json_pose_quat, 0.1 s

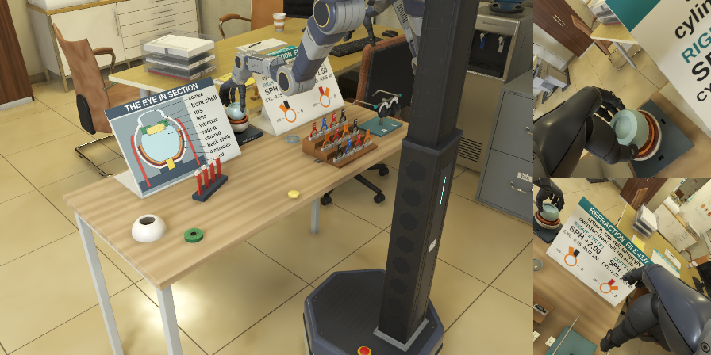R 350 -349 348, 0 0 -100, 100 0 0, 96, tips 15 -12 123, 21 106 124, 4 106 125, -13 107 122, -28 104 102. L 652 8 131, -1 0 -100, -96 27 1, 61, tips 15 -9 124, 22 -85 126, 4 -85 125, -12 -79 122, -28 -81 109. Base. Camera -599 1264 891, 56 -64 -52, -76 -65 -2
{"right": {"position": [0.350, -0.349, 0.348], "rotation": [0.002, -0.707, -0.707, 0.000], "gripper": 0.096, "thumb": [0.015, -0.012, 0.123], "index": [0.021, 0.106, 0.124], "middle": [0.004, 0.106, 0.125], "ring": [-0.013, 0.107, 0.122], "little": [-0.028, 0.104, 0.102]}, "left": {"position": [0.652, 0.008, 0.131], "rotation": [0.003, 0.606, -0.796, -0.003], "gripper": 0.061, "thumb": [0.015, -0.009, 0.124], "index": [0.022, -0.085, 0.126], "middle": [0.004, -0.085, 0.125], "ring": [-0.012, -0.079, 0.122], "little": [-0.028, -0.081, 0.109]}, "base": [0.000, 0.000, 0.000]}

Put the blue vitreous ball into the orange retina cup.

{"right": {"position": [0.349, -0.349, 0.348], "rotation": [0.001, -0.707, -0.707, 0.000]}, "left": {"position": [0.653, 0.009, 0.127], "rotation": [0.001, 0.607, -0.795, 0.000], "gripper": 0.046, "thumb": [0.016, -0.025, 0.123], "index": [0.020, -0.075, 0.125], "middle": [0.004, -0.080, 0.124]}}
